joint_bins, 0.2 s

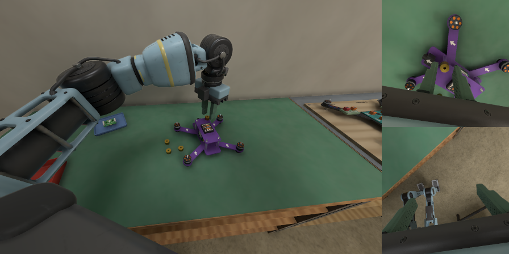R joints 27 122 29 122 128 -90 42, 365 -339 206, 0 0 -100, 0 -100 0, 110. L joints 128 17 -84 71 -87 99 -157, 603 90 87, 0 -1 -100, -52 -85 1, 28. Torso joints 327. Base. Head 19 44. Camera 217 27 382, 69 24 -69, 33 -95 0

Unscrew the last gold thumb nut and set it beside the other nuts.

128 128 128 128 128 128 128 255 125 129 127 129 126 126 128 65 128 128 128 128 128 128
